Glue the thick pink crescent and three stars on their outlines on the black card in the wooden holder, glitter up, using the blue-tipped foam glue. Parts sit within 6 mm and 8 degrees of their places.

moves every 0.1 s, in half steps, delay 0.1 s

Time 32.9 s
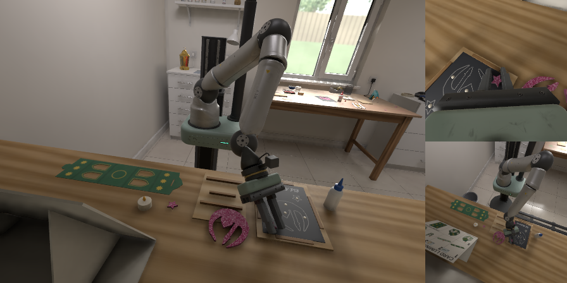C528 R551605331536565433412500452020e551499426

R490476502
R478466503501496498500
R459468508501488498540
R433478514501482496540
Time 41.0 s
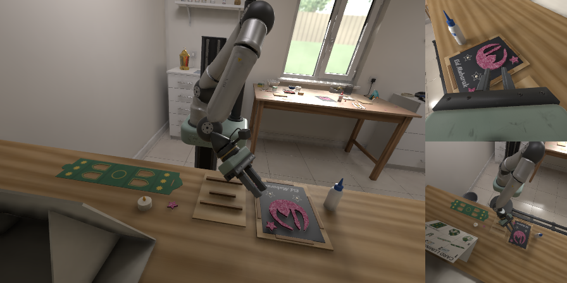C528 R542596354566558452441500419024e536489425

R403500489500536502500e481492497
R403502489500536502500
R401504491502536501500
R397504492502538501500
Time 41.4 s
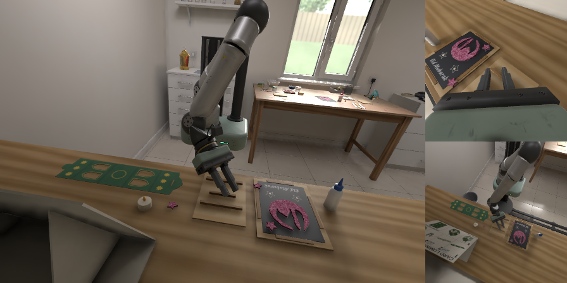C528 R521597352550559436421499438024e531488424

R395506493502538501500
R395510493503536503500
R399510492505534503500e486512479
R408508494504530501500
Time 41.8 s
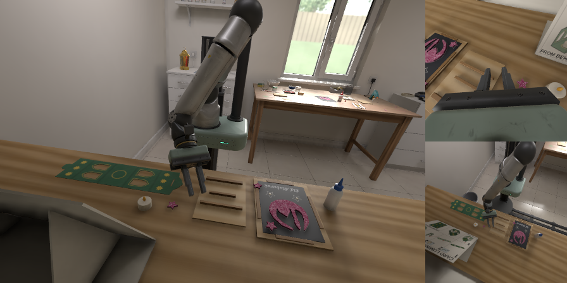C528 R498598351529561426407499462024e526488421

R429506495502524500500
R454504497502516500500
R479502499
hold
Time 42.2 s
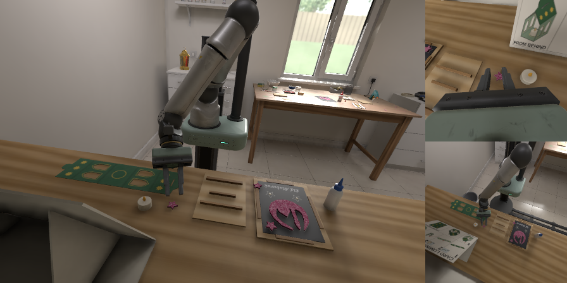C528 R484599350518562424403500477024e523490417

hold
hold
R500508500
R498518499
R498528499
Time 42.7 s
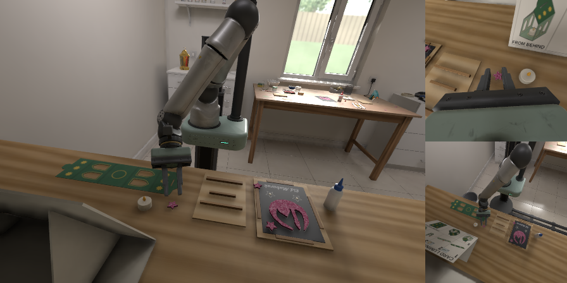C528 R484600350518562424403500477024e523491416

R498530499500498500500
R500524498
R500514500
hold
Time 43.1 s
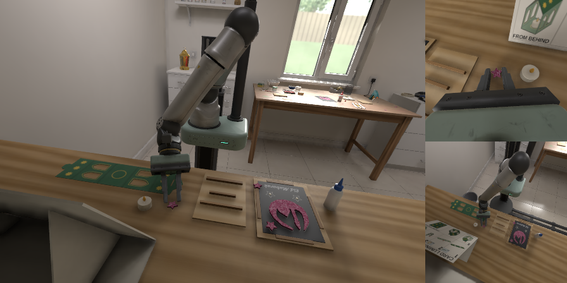C528 R483606349519562424403500476024e523496411

hold
R500500500500500500497
hold
R500500500500500500497
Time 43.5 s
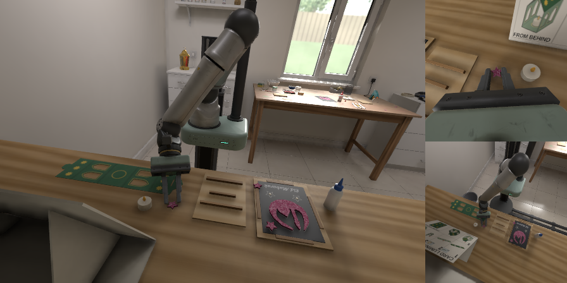C528 R483606350519562424403500476021e523496411

hold
R500500500500500500497
hold
R500500500500500500497
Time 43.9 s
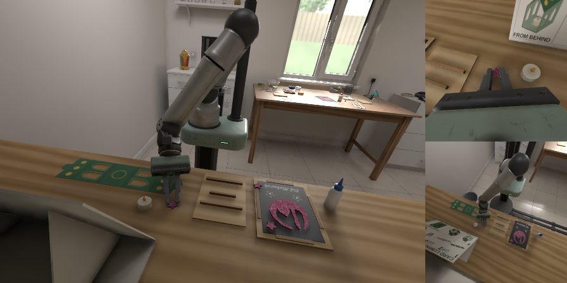C528 R483606350519562424403500476017e523496411

hold
hold
R500496500
R502488500500500500497
R509474502500498500500
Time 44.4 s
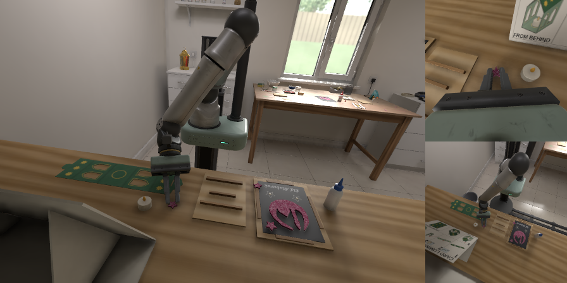C528 R483606350519562424403500476015e523496411

R522466505500492500500
R550466510502484500500
R574472515502478500500
R591482519502472500497
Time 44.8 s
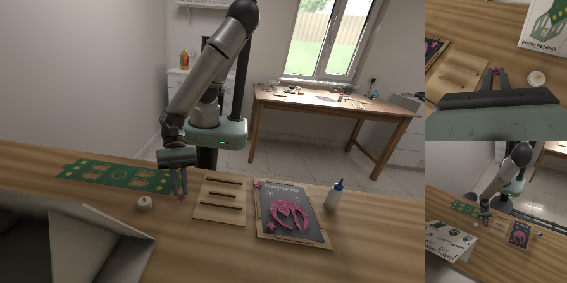C528 R491599351525563426405501468014e523490417

R600490521502466500500e523482534
R604494522502464500500e524488529
R603496524502464500500e518490524
R598496523502464500500e517492520
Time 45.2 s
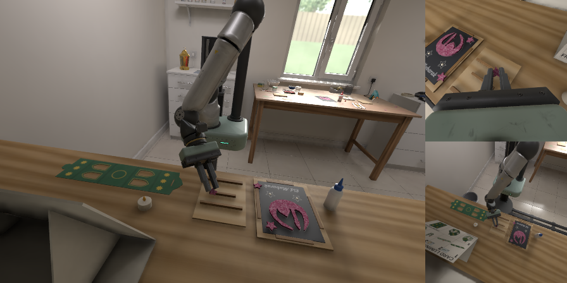C528 R516597356545564437418501443013e529484427

R596498522500464498500
R596500522500466498500
R594502522500466500500
R590504523498464500500
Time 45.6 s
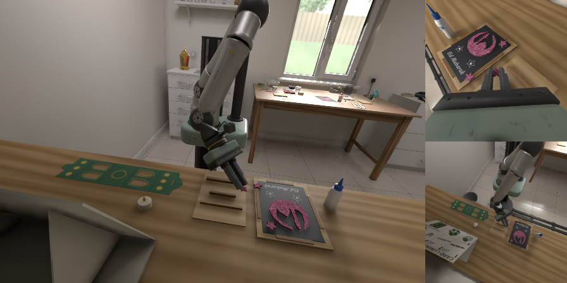C528 R537596361560564451436501424013e533484430

R588506522498464499500
R573514519498472499500e530518495
R557522515498478499500
R535530510500486498500
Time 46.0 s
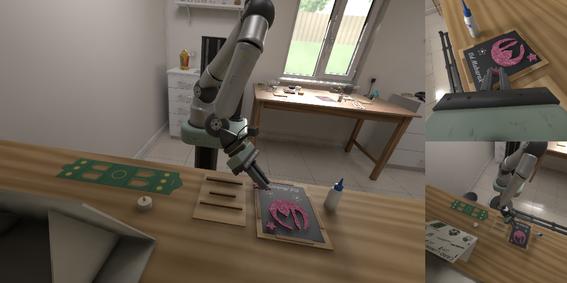C528 R552599365569563463453500412013e537486430

R515530502500494498500
R504522501500498500500
R500512500
hold
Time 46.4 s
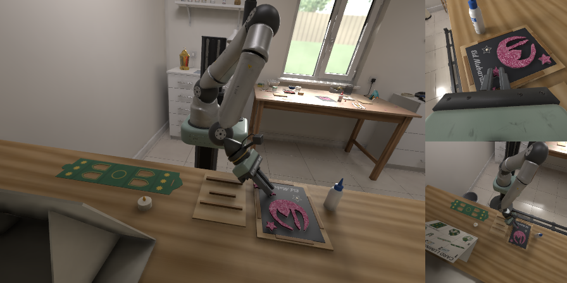C528 R556604366571562467457500410013e540491426

hold
R500500500
hold
R500500500500500500507
hold
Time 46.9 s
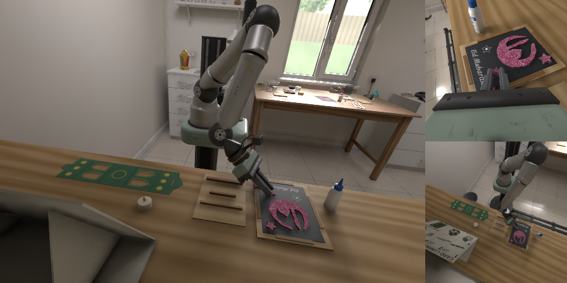C528 R555604366571562466457500410014e540491425

hold
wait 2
R500492500
R500484500
R497474505500504498500
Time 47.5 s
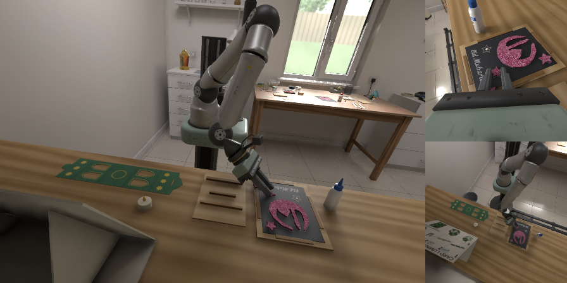C528 R555604366571562466457500410020e540491426

R492470510500506498505
R486472518499510496500
R483480523501514494500
R484492520501512496500
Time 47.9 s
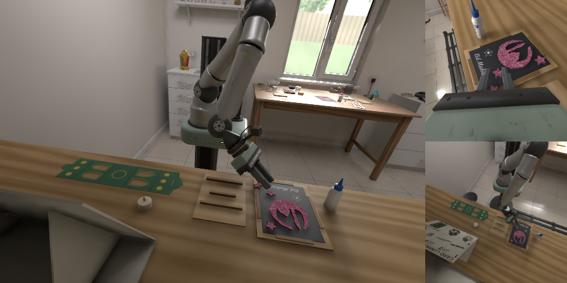C528 R554598368570561463453501412025e537485431

R489500513501508498500
R494502508
hold
R500500500
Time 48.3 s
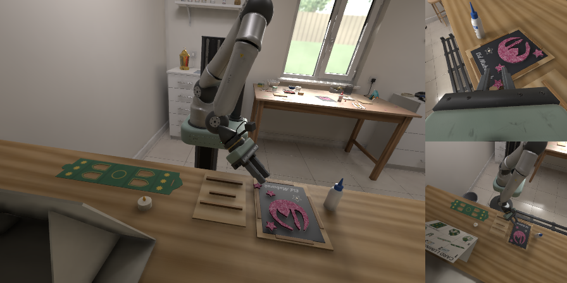C528 R551597371569559459447503415025e535483432

hold
R500502500
R500508500500502500500
R498516499
R500526498501502498500
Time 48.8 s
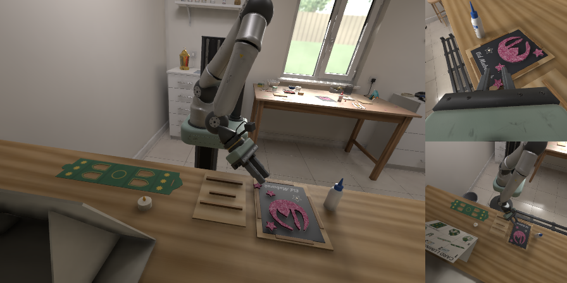C528 R551598371569559458447503415025e536484432

R500530498501502498500
R500524500
R500514500e513514493
R502506500
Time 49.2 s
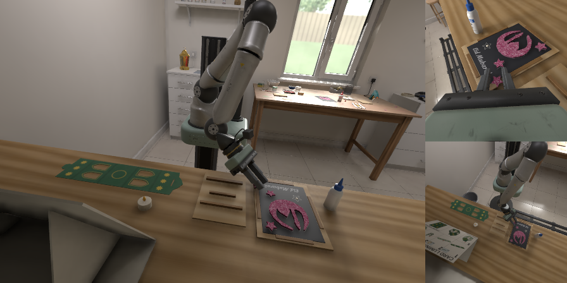C528 R551603371569559458446504416025e539489427

hold
hold
R500500500500500500497
hold
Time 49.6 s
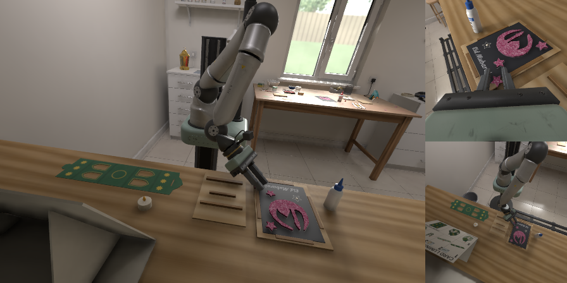C528 R551604371569559458446504416025e539490427

R500500500500500500497
hold
R500500500500500500497
hold
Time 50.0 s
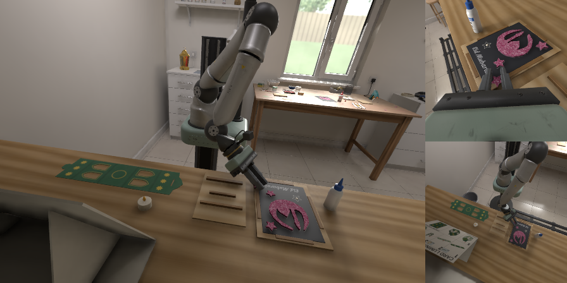C528 R551604371569559458446504416019e539490427

R500500500500500500497
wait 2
R498494500
R498488500500502500497
R504476499498504500500
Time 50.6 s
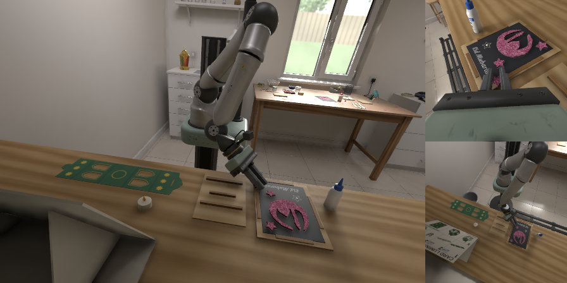C528 R551603371569559458446504416015e539488428

R511466495497506503500
R521466486491510506500
R534472479485518508497
R548482476486524510500
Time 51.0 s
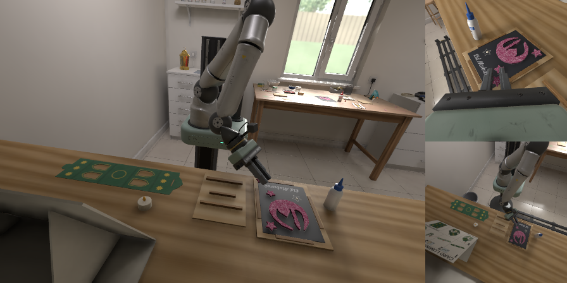C528 R553597369566559453442500419014e538483435

R553492474490530511500
R557500472498532509500
R557504474505532505500
R554506478511530503500
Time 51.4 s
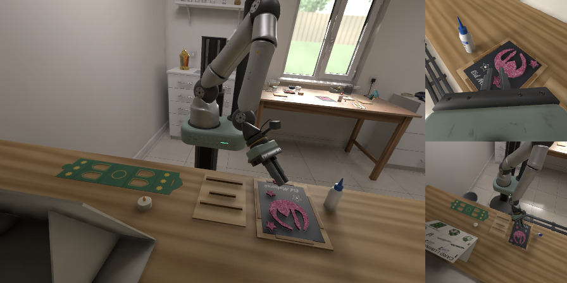C528 R566595363548560436425490435013e547483447

R551512483516528500500
R542520486518522498500
R528528489516516496500
R515532494510510498497
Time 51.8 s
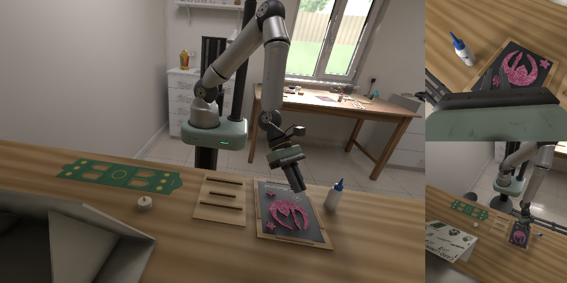C528 R576599359536568436414498450013e551485448

R508532498504504499500
R504522499
R500512500
hold
